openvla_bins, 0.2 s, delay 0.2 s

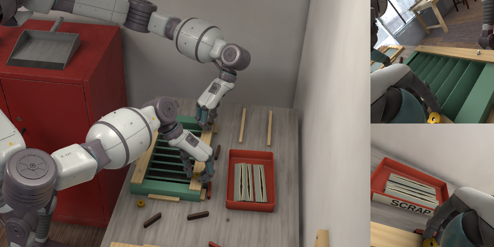R 38 158 1561, 0 77 64, 90 27 -34, 15, tips 15 37 152, 34 72 154, 9 73 154. L 83 -3 1761, 1 78 62, 63 -49 61, 14, tips 24 -39 153, 34 -76 155, 8 -72 153. Base. Camera 1167, -1 -78 -63

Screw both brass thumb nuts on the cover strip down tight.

128 128 128 128 128 128 0 128 128 128 128 128 128 128 128 128 128 128 128 128 128 128 0 127 126 127 127 129 127 128 130 127 128 128 128
